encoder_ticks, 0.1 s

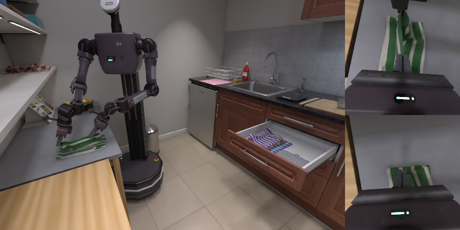R joints 22 12 -36 71 33 -86 56, 561 -234 851, 16 -39 -91, -85 -52 7, 1. L joints 5 3 -29 83 -37 -44 9, 460 -97 851, 29 -59 -75, -85 -52 7, 3. Torso joints 849. Base. Camera 1310 482 1356, -92 -8 -39, -8 100 -2
2304,2188,1639,2858,2419,1070,2684,1,2110,2077,1716,2997,1627,1553,2154,3,849,0,0,2048

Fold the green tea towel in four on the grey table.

2320,2172,1638,2816,2412,1085,2688,1,2118,2077,1720,2977,1625,1564,2148,3,849,0,0,2048
